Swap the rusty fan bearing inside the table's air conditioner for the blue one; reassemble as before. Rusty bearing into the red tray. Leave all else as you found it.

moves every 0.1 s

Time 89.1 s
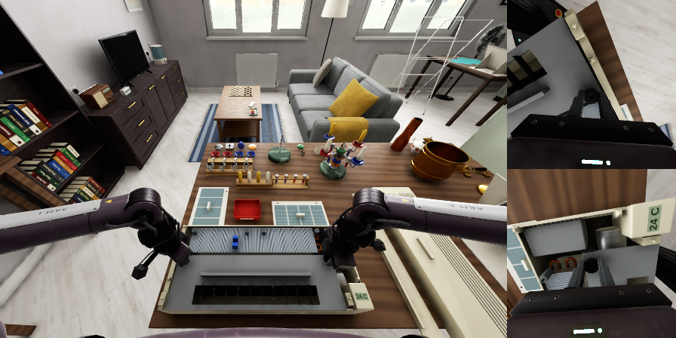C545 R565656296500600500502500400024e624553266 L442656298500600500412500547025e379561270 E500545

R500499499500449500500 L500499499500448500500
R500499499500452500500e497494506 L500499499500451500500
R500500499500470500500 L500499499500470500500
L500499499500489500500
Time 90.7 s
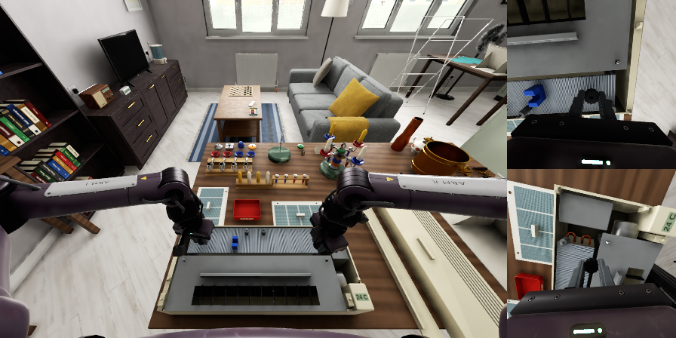C546 R555645304500600500522500403024e617547276 L456653311500600500402500518025e391558286 E500545

R482497511501516500500 L500502499
R483504512500516500500
R485512511500515500500
R491517508501509501500 L500500500
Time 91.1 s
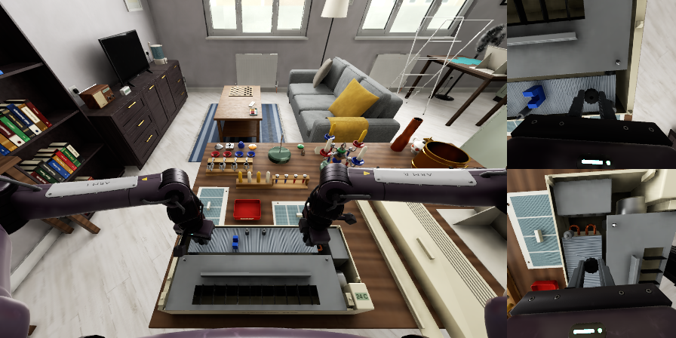C545 R548649309500600500500500400024e611548284 L456653311500600501402500518025e392558286 E500545

R497517502501504501500
R500511499
hold
hold
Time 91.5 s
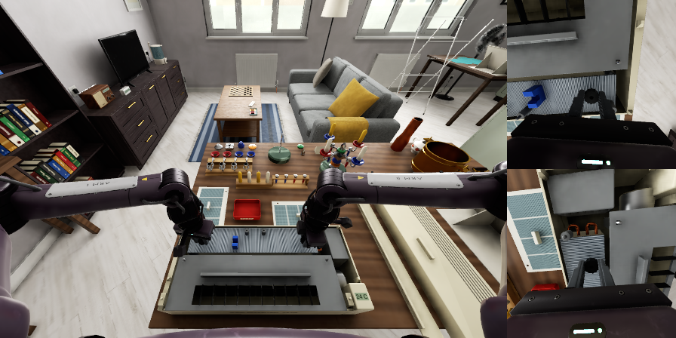C545 R548653310500600501498501400024e610551285 L456653311500600501402500518025e391558286 E500545

hold
R500499499
hold
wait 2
R500505499500500499500 L500505499
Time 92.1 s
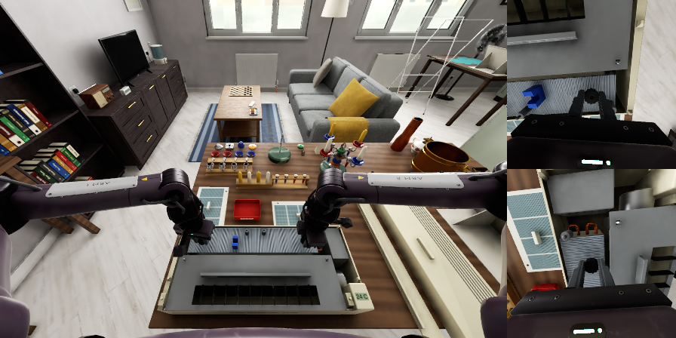C545 R548653310500600501498501400024e610551285 L456653311500600501402500518025e391559286 E500545

R500511499 L500511499
R500514499 L500513499
R500512499500500500516 L500512499500500500514
hold
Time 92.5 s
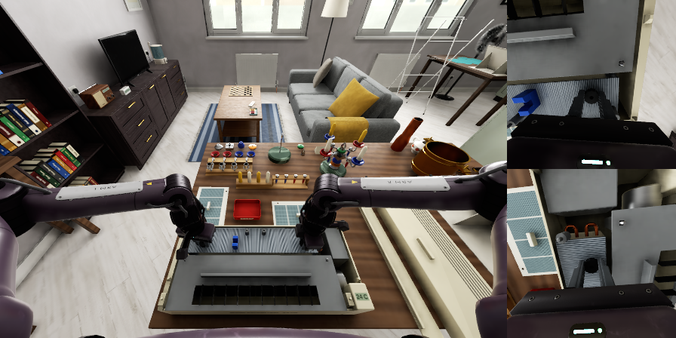C546 R548658310501600500498500400024e608554286 L456659311500600500402500518025e392561287 E500545

R500501499 L500501499
hold
hold
hold
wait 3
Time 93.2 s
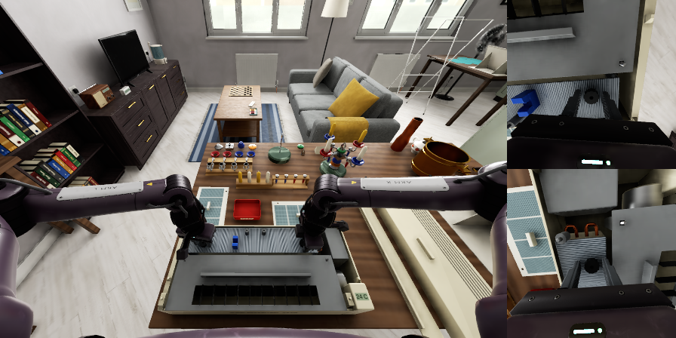C545 R548659310501600500498500400040e608554287 L456659311500600501402500518039e392561287 E500545

R500490499 L500490499500501500500
R499479498500500500490 L497480499500502500500
R494468495 L485474500500505500500
R487464491e496481503 L473472501500510500500
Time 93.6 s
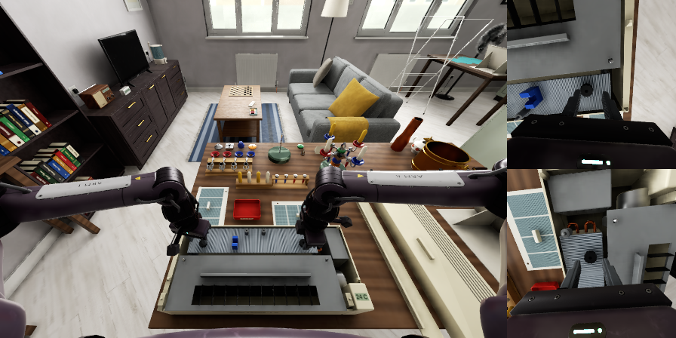C546 R546648309500600500498500400039e609550285 L452650312500600501403500524039e389558284 E500545

R474474484 L464477502500514500500
R462488477 L459484502500516501500e479487473
R458497474 L457487502499516501500
R457498475e462497525 L457486503499517500500
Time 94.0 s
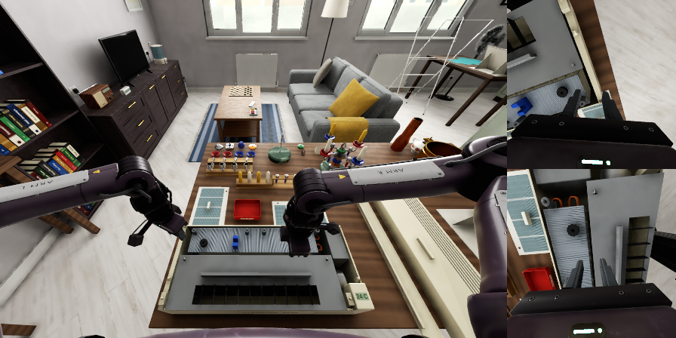C545 R530643300501600500498500400030e600547293 L434643314500600500412500547039e380552272 E500545

R459498475e455491524 L459487503500517500500
R460498474e455493521 L461487502500515501500
R459499474500500501500e456499517 L469489501500512501500
R461499476e454494513 L479493500500509500500
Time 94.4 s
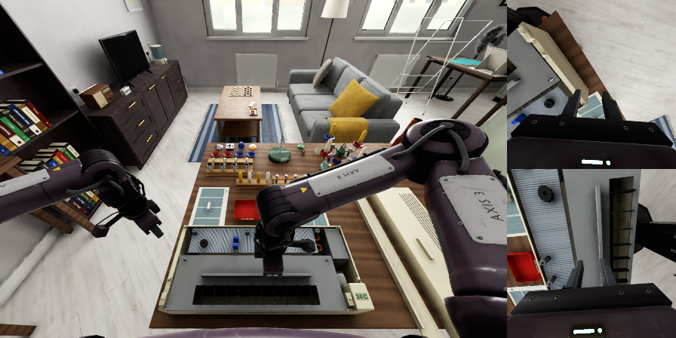C545 R512643289500600500498500400030e580545303 L419638315500600500423500564039e375551261 E500545

R470498481e461492508 L490496500500505500500
R479498486e473497504 L498498500
R491499492
R499499497
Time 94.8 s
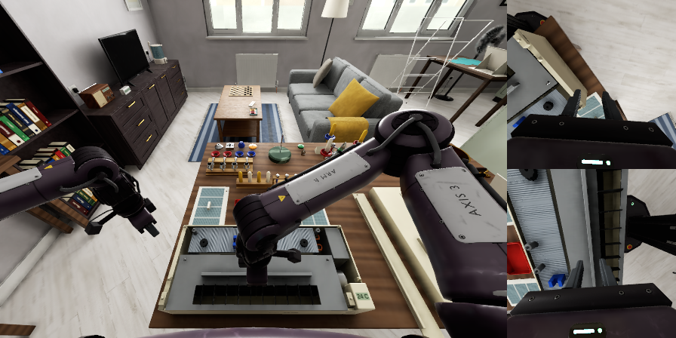C545 R504642285500600500498500400030e567543306 L418637315500600500425501566039e375551259 E500545

hold
hold
hold
hold
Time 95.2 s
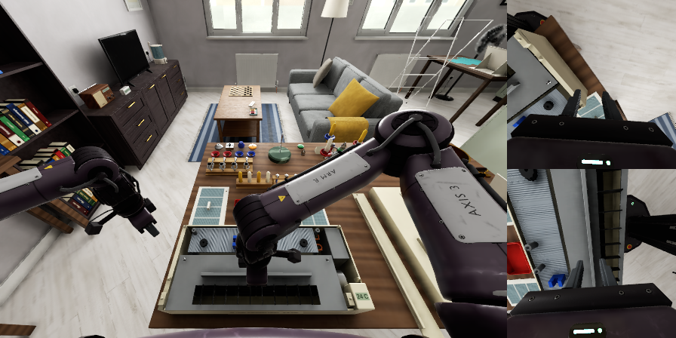C545 R504642285500600500498500400030e567543306 L418637315500600500425500566039e374551259 E500545

hold
hold
R502500500 L502499499
hold
R502499499 L502499499
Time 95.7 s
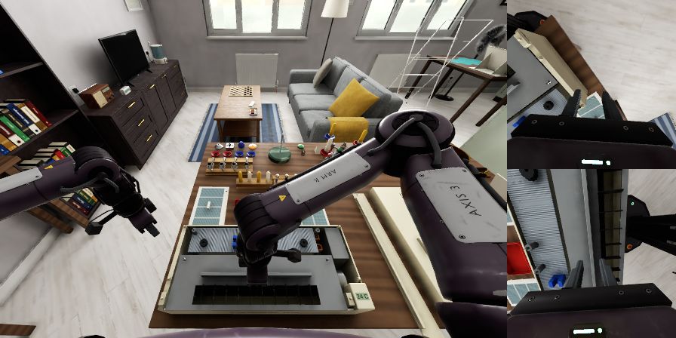C545 R504642285500600500498500400030e567543306 L418637315500600500425500566039e374551259 E500545

hold
hold
R501509499
R501519499
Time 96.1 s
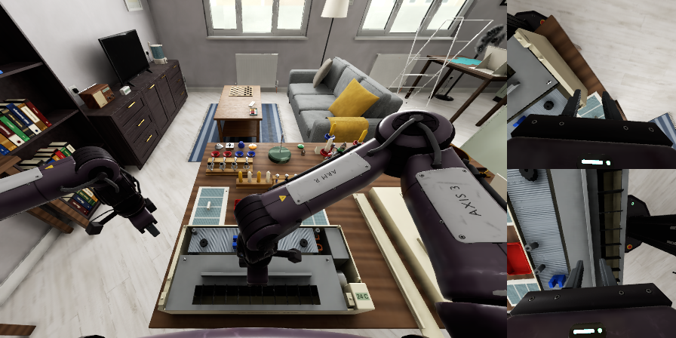C545 R504644285500600500498500400030e567544306 L418637315500600500425500566039e374551260 E500545

R500525499
R500526499
R501523499
R501518499
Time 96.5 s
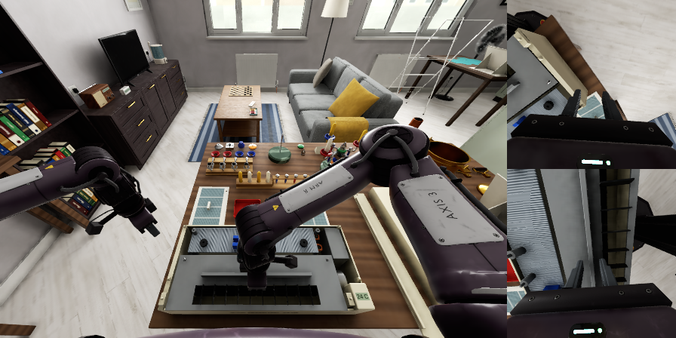C545 R504653285500600500498500400030e565551306 L418637315500600500425500566039e375551259 E500545

R501510499
hold
R501500499
R501499499500500500470
hold
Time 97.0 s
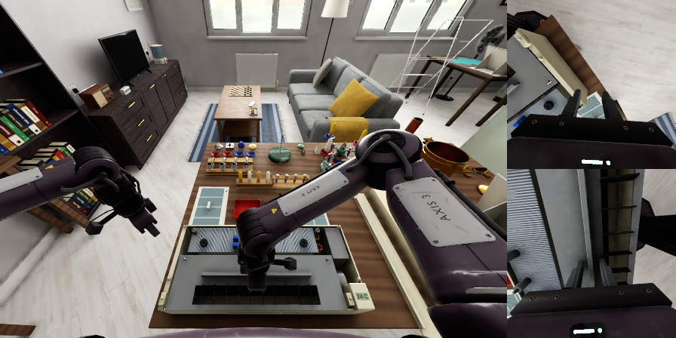C545 R504657285500600500498500400030e565553306 L418637315500600500425500566039e374551259 E500545

hold
hold
hold
R501500499
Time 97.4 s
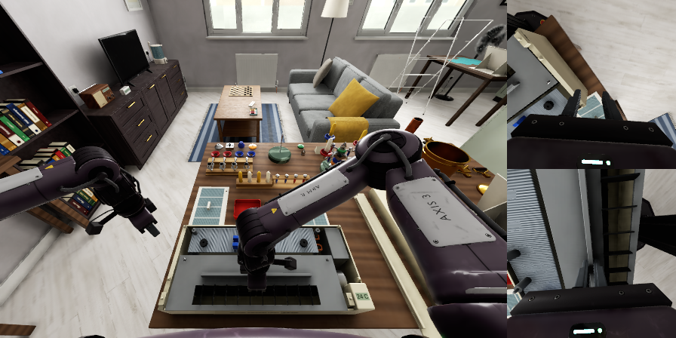C545 R504657285500600500498500400008e565553307 L418637315500600500425500566039e375551259 E500545

hold
hold
R501489499 L501499499500507500500
R501477499 L501499499500516500500
R505466501500501500500 L501498499501527500500
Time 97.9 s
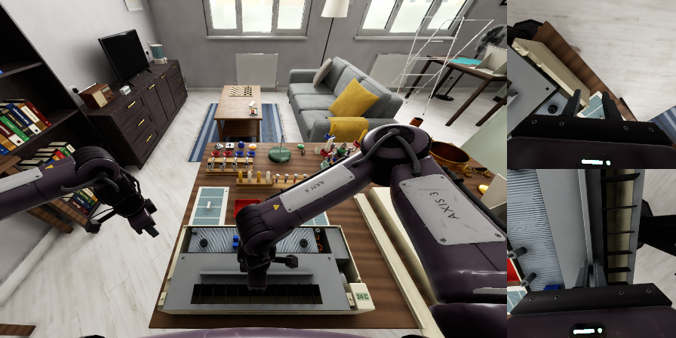C546 R504651285500600500498500400008e566550306 L418637315500600500437501578039e375551259 E500545

R512462503500504500500 L501499499501535500500
R526470507500510501500 L501499498500538501500
R540483512500515501500 L501499499500538501500e502496504
R547493514500518500500 L502499500500530500500
